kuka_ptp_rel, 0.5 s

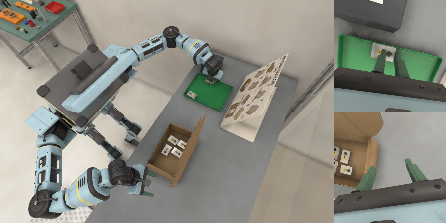R joints 127 45 -78 103 81 -79 32, 604 -181 948, 43 23 -88, 45 -89 -1, 70. L joints 136 69 -104 86 81 -93 109, 526 549 849, -2 26 -97, 100 6 0, 21. Torso joints 298. Base. Camera 814 -254 1864, -34 39 -86, 82 56 -7

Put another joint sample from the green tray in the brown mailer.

L: PTP_REL {A1 0.92, A2 -0.01, A3 0.64, A4 0.30, A5 0.15, A6 -1.45, A7 0.01}
L: GRIP(0.0)
